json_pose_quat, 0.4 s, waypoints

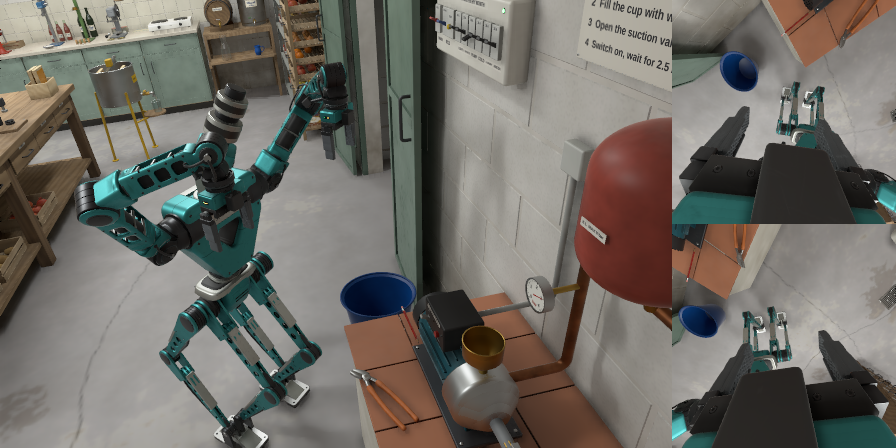R 381 -226 1156, 0 0 -100, 0 -100 0, 94. L 381 225 1182, 0 0 -100, 0 -100 0, 94. Camera 1154 -835 1744, -52 67 -53, 82 56 -10
{"right": {"position": [0.381, -0.226, 1.156], "rotation": [0.000, -1.000, 0.001, 0.000], "gripper": 0.094}, "left": {"position": [0.381, 0.225, 1.182], "rotation": [0.000, -1.000, 0.000, 0.000], "gripper": 0.094}}

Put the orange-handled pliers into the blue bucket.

{"right": {"position": [0.381, -0.226, 1.121]}, "left": {"position": [0.381, 0.225, 1.147]}}
